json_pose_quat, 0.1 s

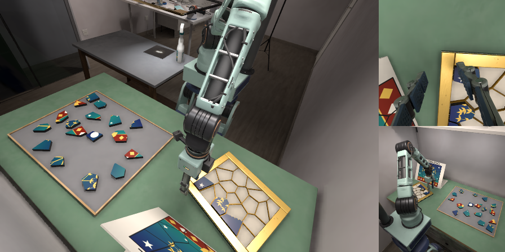R 485 218 70, 0 1 -100, -100 -2 0, 56. Base. Camera 754 327 628, -62 -33 -71, -56 82 11
{"arm": {"position": [0.485, 0.218, 0.070], "rotation": [0.004, -0.715, 0.699, 0.003], "gripper": 0.056}, "base": [0.000, 0.000, 0.000]}

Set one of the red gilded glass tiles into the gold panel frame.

{"arm": {"position": [0.492, 0.161, 0.070], "rotation": [-0.001, -0.765, 0.644, 0.002]}}
